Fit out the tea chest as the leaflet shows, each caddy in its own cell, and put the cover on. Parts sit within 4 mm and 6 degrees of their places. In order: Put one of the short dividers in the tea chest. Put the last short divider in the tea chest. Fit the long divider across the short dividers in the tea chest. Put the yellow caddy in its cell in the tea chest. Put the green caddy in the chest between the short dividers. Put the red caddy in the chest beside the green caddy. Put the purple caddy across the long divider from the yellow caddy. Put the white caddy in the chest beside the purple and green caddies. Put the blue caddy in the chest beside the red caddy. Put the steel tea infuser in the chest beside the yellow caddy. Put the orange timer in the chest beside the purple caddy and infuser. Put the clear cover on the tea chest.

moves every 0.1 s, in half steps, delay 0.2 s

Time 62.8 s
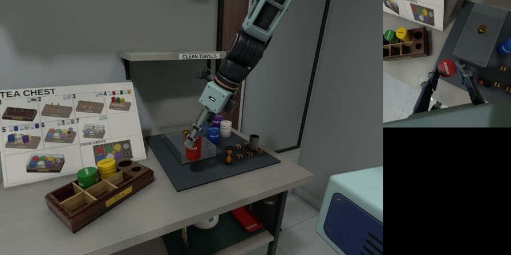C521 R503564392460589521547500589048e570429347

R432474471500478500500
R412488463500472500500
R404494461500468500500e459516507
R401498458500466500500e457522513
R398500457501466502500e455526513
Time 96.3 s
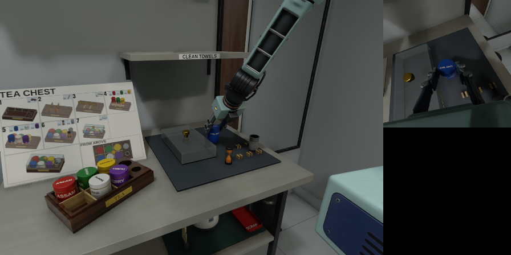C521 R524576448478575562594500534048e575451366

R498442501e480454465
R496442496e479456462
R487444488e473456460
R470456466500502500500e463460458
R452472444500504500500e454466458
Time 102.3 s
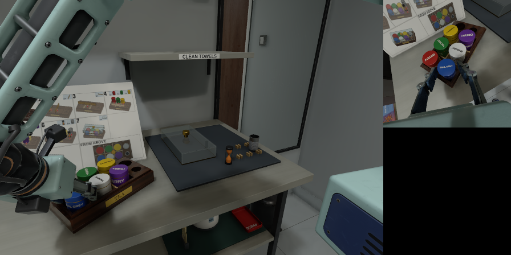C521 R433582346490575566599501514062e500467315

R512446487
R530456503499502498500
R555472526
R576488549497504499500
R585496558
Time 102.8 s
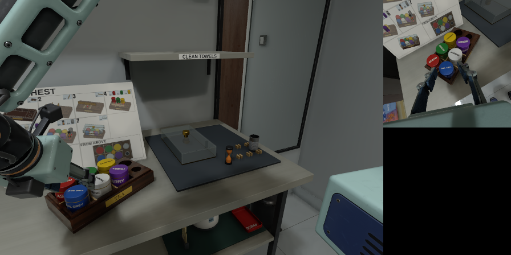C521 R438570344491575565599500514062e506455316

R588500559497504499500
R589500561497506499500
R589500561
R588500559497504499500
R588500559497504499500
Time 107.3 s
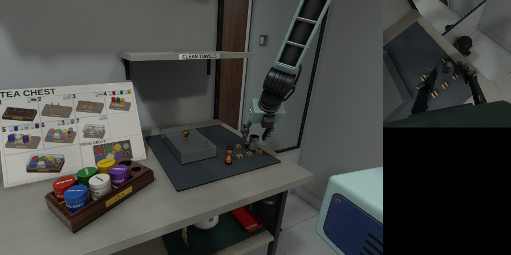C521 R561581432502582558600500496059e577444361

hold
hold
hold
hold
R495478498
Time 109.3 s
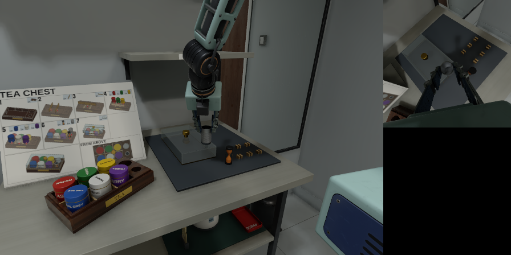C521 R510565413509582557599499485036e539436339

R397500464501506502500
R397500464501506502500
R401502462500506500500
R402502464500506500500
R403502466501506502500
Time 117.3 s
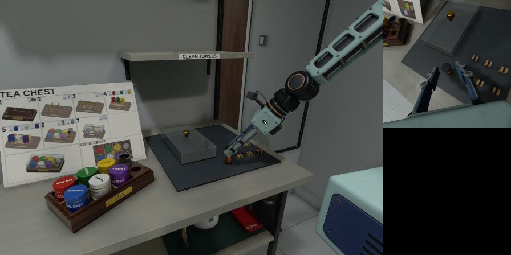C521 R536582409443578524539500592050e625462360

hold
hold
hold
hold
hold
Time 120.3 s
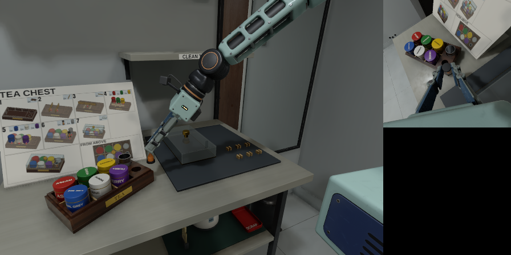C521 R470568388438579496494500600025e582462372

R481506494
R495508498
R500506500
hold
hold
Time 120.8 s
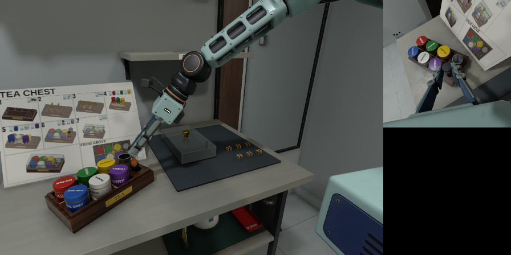C521 R461570385438578492488500599025e575466374

hold
hold
R505506502
R505512502501500502500
R504516500
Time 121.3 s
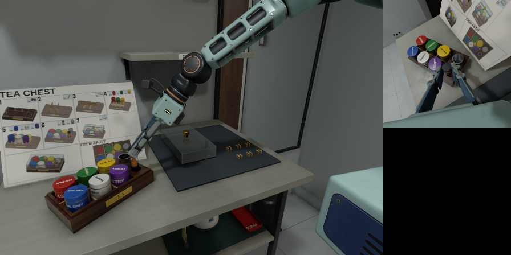C521 R461570385438578492488500599025e575466374

R503520501
R500526500
R498532501
R500530500
R500524500
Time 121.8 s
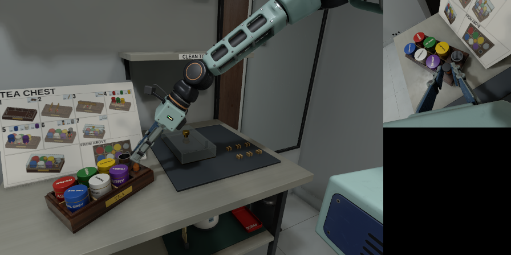C521 R462576385437578492488500599025e574471375

R500518500
R500512500
hold
hold
hold
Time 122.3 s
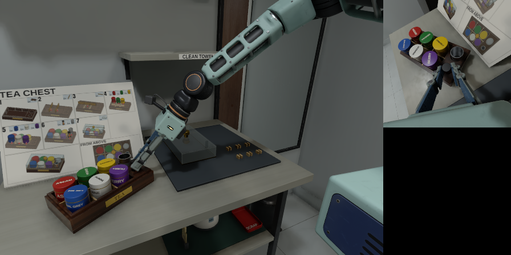C521 R462581385437577493488499599025e573473376

Re489492496
Re483482493
Re478478491
Re475478490
R500504500501500497500e477480489
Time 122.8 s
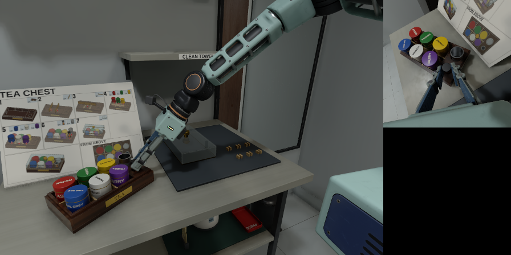C521 R462581385437577493488499599025e572472375

Re477482489
R501504502e479482490
Re479484490
Re477482489
Re477484489
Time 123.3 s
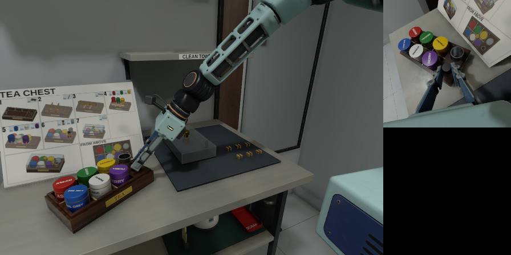C521 R462581385437577493487499599025e567467373

Re476482487
Re475482486
R503504501e473484487
Re472482485
Re470482484
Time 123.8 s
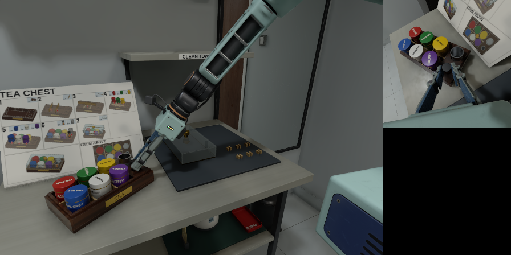C521 R462581385437577492487499599025e561462370

hold
hold
R501504502
hold
hold
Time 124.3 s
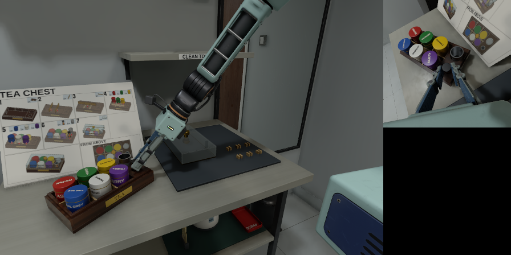C521 R462581385437577493487499599025e557460368

R501506502499502498513
R501504502
R508484503
R515458504
R529444517500502500500
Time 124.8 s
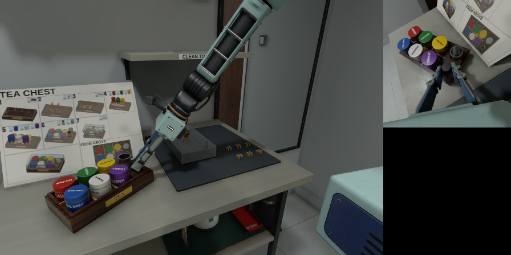C521 R462581385438578493488500599036e557458367

R538448532500506500500
R547458553501510502500
R554470567499512503514
R557486579499516503500
R559494587499518503500
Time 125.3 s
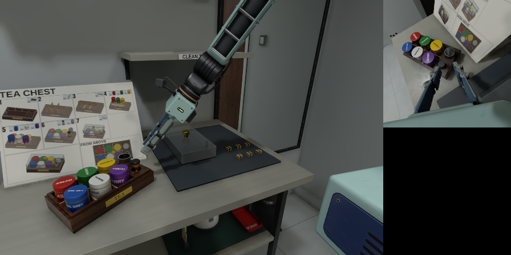C521 R470569392437578496493499600038e563449363

R560498589501518502500
R563498594500518500500
R561500590498518501500
R558502589501518502500
R555502584501518502500
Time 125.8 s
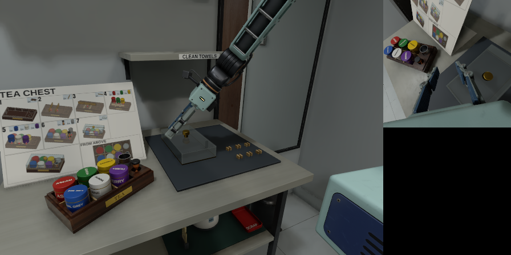C521 R487567415436576506508500600052e572450365

R550502573501516502500
R536504558501512502500
R525506541501510502500
R513508525
R503508510
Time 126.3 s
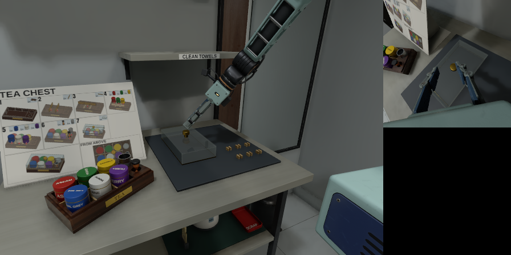C521 R501567437436575515523501597052e577456369

hold
R498502501
hold
hold
hold
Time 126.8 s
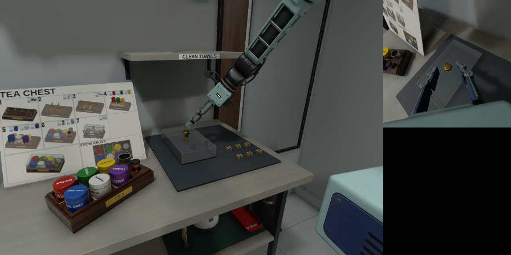C521 R502569439436575516525500597052e577457370

R497504499
R492510502
R487524502
R487536504
R487538504
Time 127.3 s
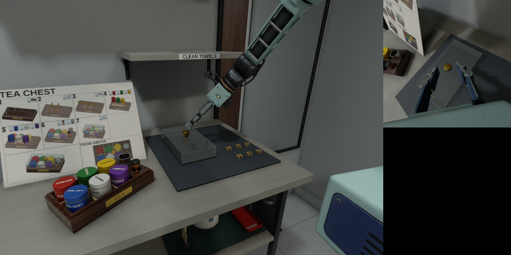C521 R501570439436575516525500597052e577458370

R488532504
R491522500
R494512501
R498506501
hold
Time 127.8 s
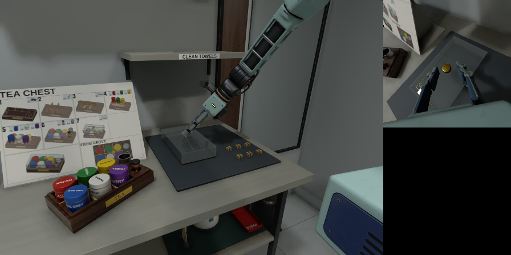C521 R498578440436575516525500597052e575465373

R500500500502502499467
hold
R500500500500500500500
hold
hold
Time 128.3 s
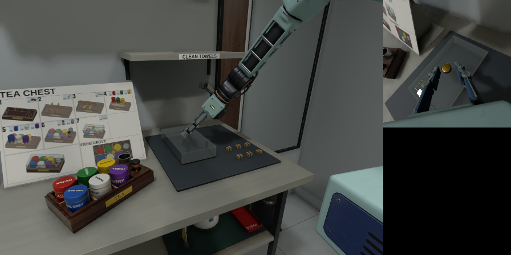C521 R498579440436575518526499597032e574466374

hold
hold
R500500500
hold
hold
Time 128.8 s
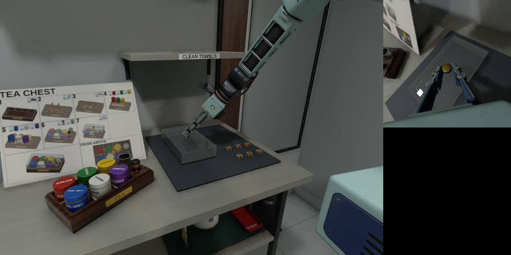C521 R498579440436575517526500597027e574466374

R499484485500504500500
R501466466500510500500
R498454443500514500500
R501454426498516501500
R499458413498520501500
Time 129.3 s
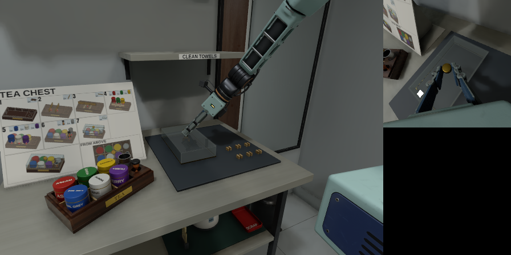C521 R498575436437575521531499595027e578457370

R498460403498524501500
R487462399498524501500e606522496
R474464403499526503500e572536504
R453468411499528503500e516534514
R437472420501530502500e462526521
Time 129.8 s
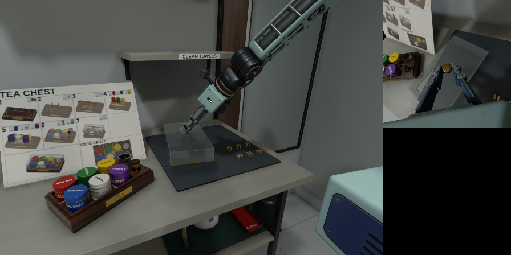C521 R497565414444576533550499587027e598454367

R422480425500532500500e414522525
R415484433501534502500e386520521
R413488443501532502500e371518511
R407488444501532502500e361520500
R408490445500532500500e359522486
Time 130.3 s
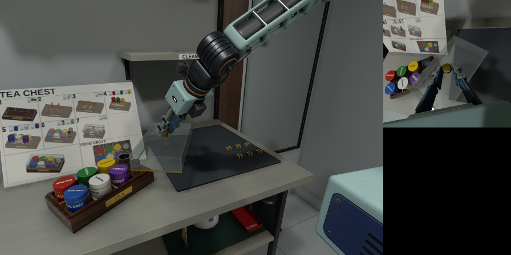C521 R480558392456575549574499568027e585461372

R407488444500532500500e361522473
R410488445501532502500e368526463
R412490445501530502500
R419498449501526502500
R428504455501524502500
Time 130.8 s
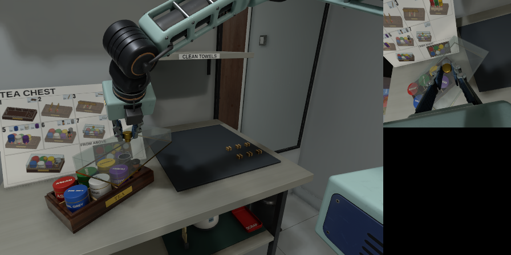C521 R455556377474575560591499541027e547467367

R457522472501514502500
R486540489501504502500
R500544500
R500536500
R499524498500500500500
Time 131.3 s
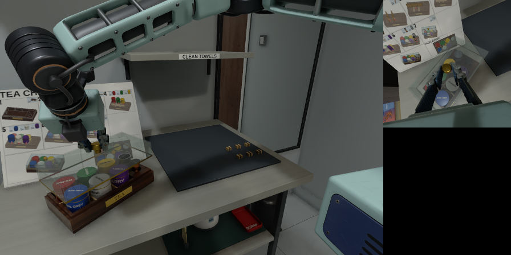C521 R440562368485575564597499524027e525477356

R502516499
hold
hold
R500498500
hold
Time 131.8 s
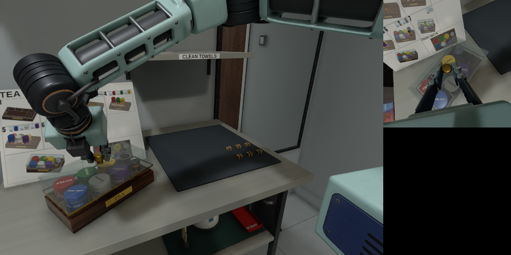C521 R440567368485575564597499524027e524479356

hold
hold
R500504500e503512505
R501512502499502503500e504516507
R503516501e502510504
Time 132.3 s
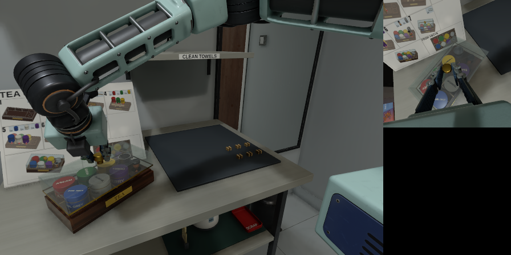C521 R440567368485575564597499524027e524479356

R502514499
R501512497
R500510500
hold
hold
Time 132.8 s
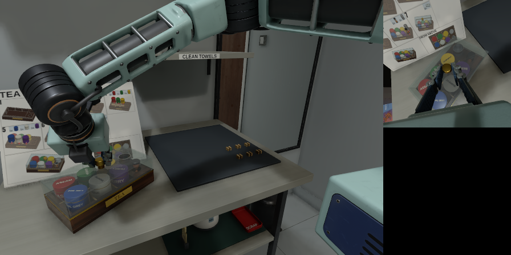C521 R440571368484575564597500523027e523483357

R500506500497500499521
hold
hold
hold
hold
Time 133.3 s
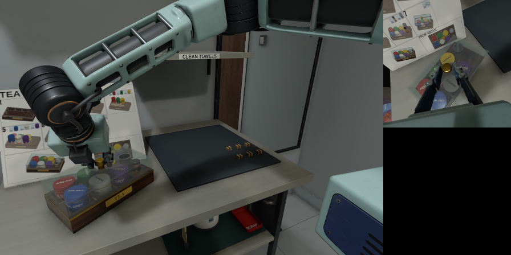C521 R440572368485576564597500523039e523483357

hold
R500488496
R503468487
R506444477
R509430469
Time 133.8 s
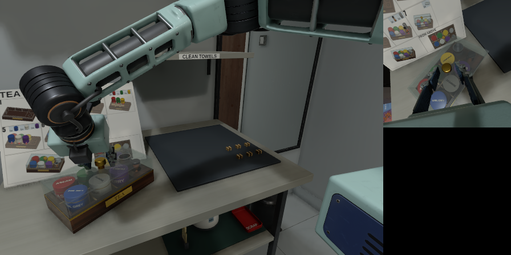C521 R440571368485576563597500523048e524482357

R510420462500500500522
R513422453
R512434456e504466489
R508450467
R504470482
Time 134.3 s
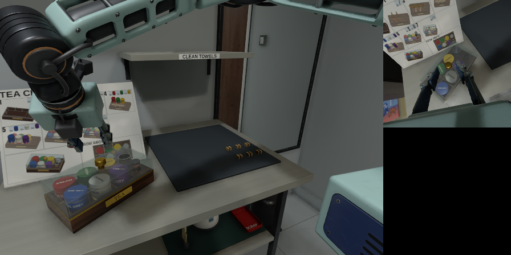C521 R443553359484576563597501524056e526470355

R503484487
R501490493
hold
hold
R500502500
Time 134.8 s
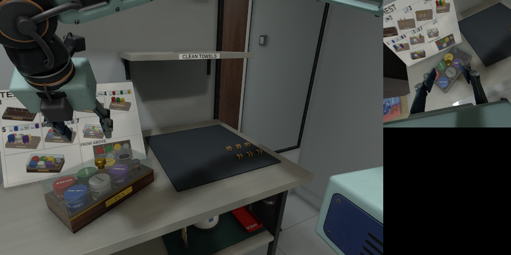C521 R444544353484576563597501524070e526466353

hold
hold
hold
hold
hold
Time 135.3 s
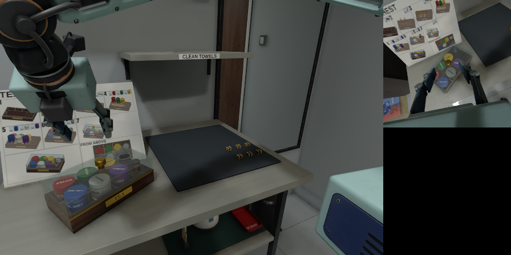C521 R444544353484576563597501523070e526466353

hold
hold
hold
hold
hold
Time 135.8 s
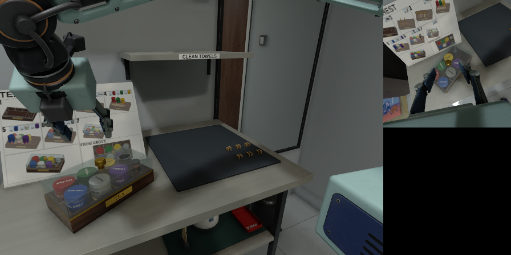C521 R444544353484576563597501523070e526466353

hold
hold
hold
hold
hold
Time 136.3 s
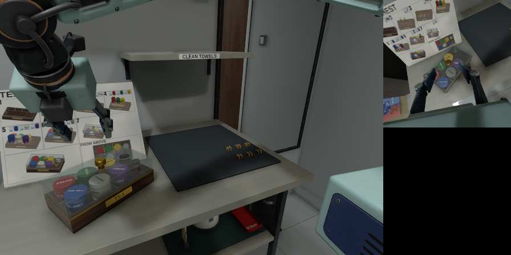C521 R444544353484576563597501523070e526466353

hold
hold
hold
hold
hold
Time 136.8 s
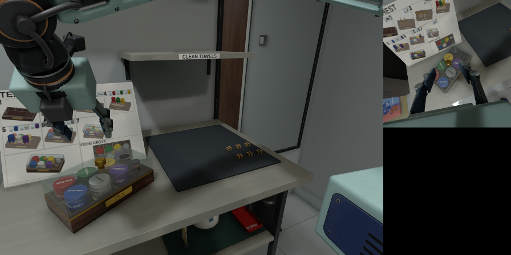C521 R444544353484576563597501523070e526466353

done
